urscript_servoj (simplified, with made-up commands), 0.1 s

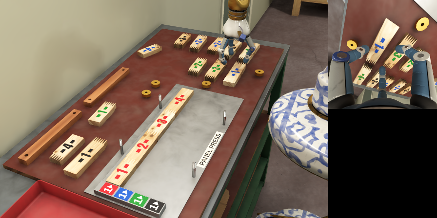R joints 43 27 15 114 -11 40 -20, 421 -208 92, 0 0 -100, 100 -1 0, 69, tips 0 -43 147, 37 21 147, -36 21 147. Torso joints 561. Base. Camera 100 963 722, 38 -72 -58, -90 -44 -3
servoj([0.7460, 0.4672, 0.2689, 1.9900, -0.1877, 0.7023, -0.3526])
rq_move(132)
set_thumb([0.000, -0.043, 0.147])
set_index([0.037, 0.021, 0.147])
set_middle([-0.036, 0.021, 0.147])
set_torso([0.561])
set_base([0.000, 0.000, 0.0000])

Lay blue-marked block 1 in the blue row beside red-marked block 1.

servoj([0.7260, 0.5293, 0.2462, 2.0012, -0.2122, 0.6303, -0.3317])
rq_move(133)
